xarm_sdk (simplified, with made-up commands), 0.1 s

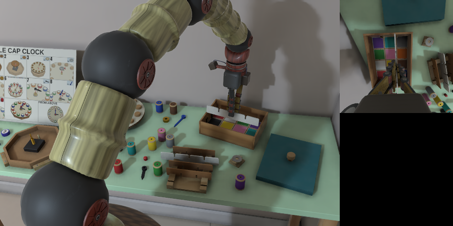R 758 -133 98, -1 1 -100, -99 16 1, 2. Base. Camera -217 -280 843, 74 29 -61, 33 -94 -5
arm.set_servo_cartesian([757.9, -133.1, 98.4, 179.5, 0.4, -99.3])
arm.set_gripper_position(13)
base.move(0.0, 0.0, 0.0)

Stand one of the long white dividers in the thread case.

arm.set_servo_cartesian([756.0, -133.3, 83.6, 179.8, 0.3, -99.3])
arm.set_gripper_position(0)
